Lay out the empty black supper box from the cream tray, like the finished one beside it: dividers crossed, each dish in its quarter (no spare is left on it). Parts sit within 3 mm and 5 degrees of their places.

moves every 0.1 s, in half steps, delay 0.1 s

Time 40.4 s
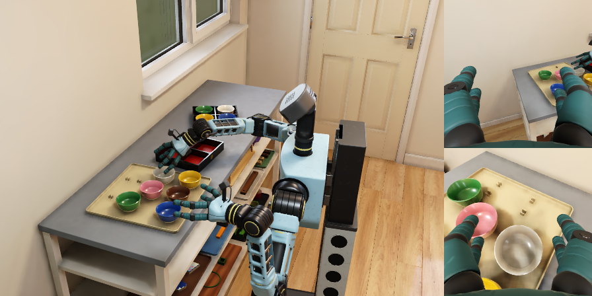C529 R439748670421558479474500597109t518437631i519562631m481562631r481438631e547731718 L479697528416507554554514583112t519566631i519434631m481434631r481566631e538768504

hold
R502514501
R503528502
R503542502
R503544502
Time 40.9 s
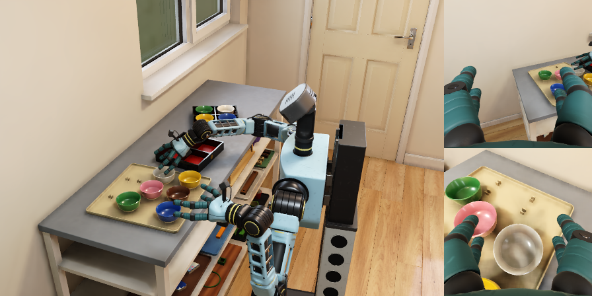C529 R439750670421558479474500597109t518437631i519562631m481562631r481438631e548732719 L479697528416507554554514583112t519566631i519434631m481434631r481566631e538768504

R502538501
R502530501t500505500i500494500m500494500r500505500
R503520499t500511500i500488500m500488500r500511500
R503512499t500511500r500511500
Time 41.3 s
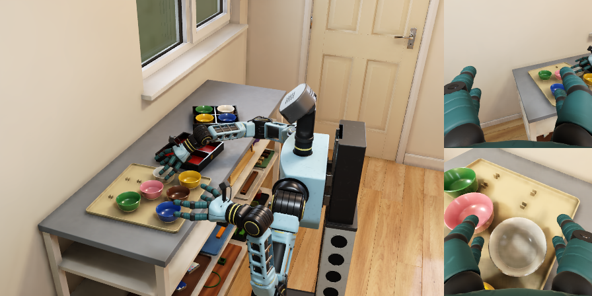C529 R439757670421558479474500597107t518438631i519561631m481561631r481439632e549735718 L479697528416507554554514583112t519566631i519434631m481434631r481566631e538768504

Rt500503501i500495501m500495501r500505501
R502502501t500506501i500488502m500488502r500512502
Rt500511501i500481501m500480501r500520501
Rt500512501i500481501m500479501r500521501
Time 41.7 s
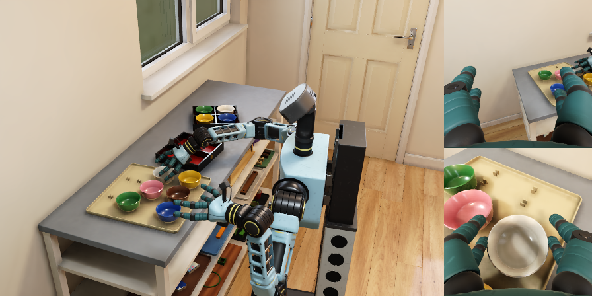C529 R439759670421558479474500597086t518448632i519550632m481553632r481446632e549735718 L479697528416507554554514583112t519566631i519434631m481434631r481566631e538768504

Ri500487500r500521501
Rt500493498i500513498m500499499r500502499
Rr500503499
Rr500504499
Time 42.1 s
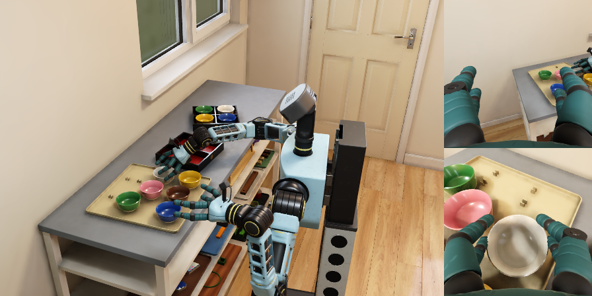C529 R439759670421558479474500597062t518457633i519535633m481552632r481447632e549735718 L479697528416507554554514583112t519566631i519434631m481434631r481566631e538768504

hold
Rm500497500r500506500
Rm500496500
R502496501i500501500m500495500r500506500
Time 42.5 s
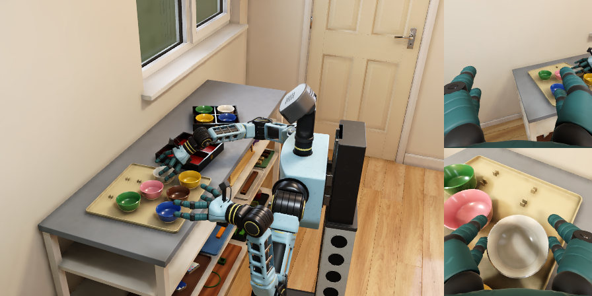C529 R439759670421558479474500597084t518450631i519550631m481553631r481447630e549735718 L479697528416507554554514583112t519566631i519434631m481434631r481566631e538768504

R502486501
R503472499m500494501r500507501
R503450499
R503434502m500493501
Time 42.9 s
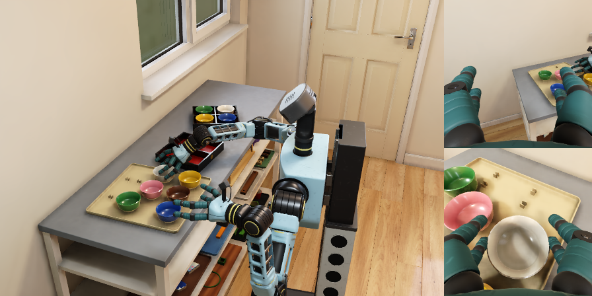C529 R439756670421558479474500597084t518450631i519550631m481553630r481448630e549735718 L479697528416507554554514583112t519566631i519434631m481434631r481566631e538768504

R507426516r500507501
R515430534m500492501r500508501
R527442562m500491501r500508502
R535456587
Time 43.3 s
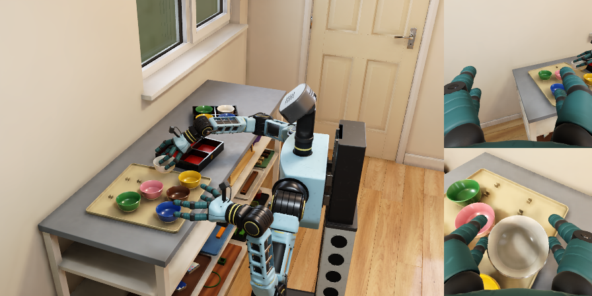C529 R440745674421558479475500597084t518450631i519550631m481553630r481448630e549731719 L479697528416507554554514583112t519566631i519434631m481434631r481566631e538768504

R543472610m500490502r500509502
R549486625
R552496631500502500500r500510501e583476532
R551500633m500490501
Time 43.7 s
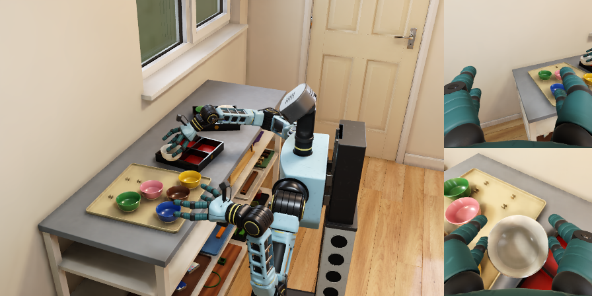C529 R447741691421558479474500597085t518450631i519550631m481552631r481447631e559727725 L479697528416507554555514583112t519566631i519434631m481434631r481566631e538768504

R551502633r500511501
R553504634m500489501
R553504634500502500500r500512501
R553502634
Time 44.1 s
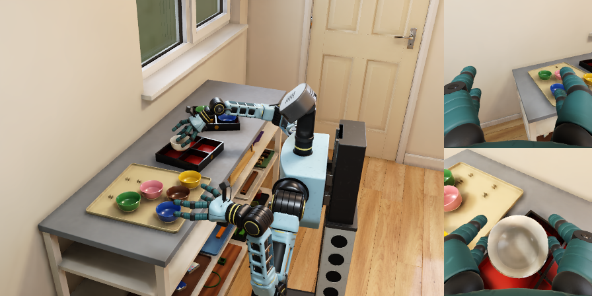C529 R456742714421558480475500597085t518450631i519550631m481552631r481447631e573724729 L479697529416507554555514583112t519566631i519434631m481434631r481566631e538768504

R552502631m500488501
R551502628r500513501
R547504619
R542502604m500487501
